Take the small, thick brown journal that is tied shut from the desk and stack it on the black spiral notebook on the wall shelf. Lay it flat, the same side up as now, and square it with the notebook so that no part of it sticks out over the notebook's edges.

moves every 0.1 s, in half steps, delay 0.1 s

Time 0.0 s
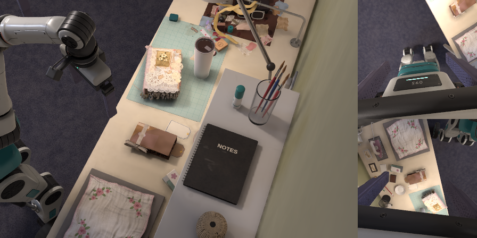C563 R448750392500600500432500574128e386719414 L384750469500600500568500427128e321719487

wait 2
R501502497
R503506497498504501500
R506510494497506503500e512506511
R508512491497506503500e517510515
R509516489495508504500e520512517
R510518484492510502500e523514520
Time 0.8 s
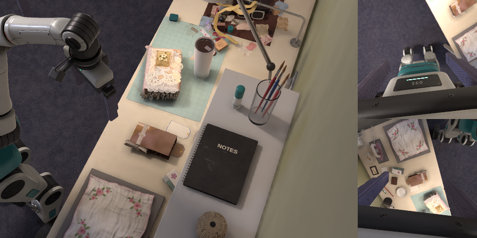C563 R449752390499600498435500576128e388720416 L384750469500600500568500427128e321719487

R511520482492512502500e526518523
R510522480490514503500e529520526
R512524477489516504500e532524528
R511524476486516502500e535530531
R511522474485516500500e538536534
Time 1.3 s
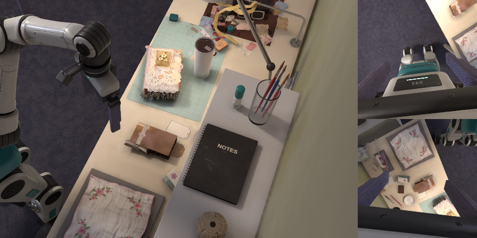C563 R452758385495599490445505583128e396725422 L384750469500600500568500427128e321719487

R510520472484518501500e541540535
R507520470481520500500e541544535
R507516470477518499500e541552537
R506512471474518498500e541558537
R504508472472518496500e541564535
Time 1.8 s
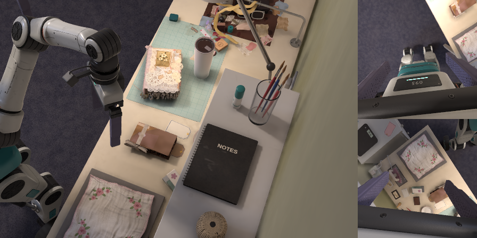C563 R454763377492596475460520589128e407737432 L384750469500600500568500427128e321719487

R502504474471516494500e539570536
R502496479468514493500e536576535
R502492485464512492500e533582532
R502488493462508491500e529592531
R503482501459506490500e527592525
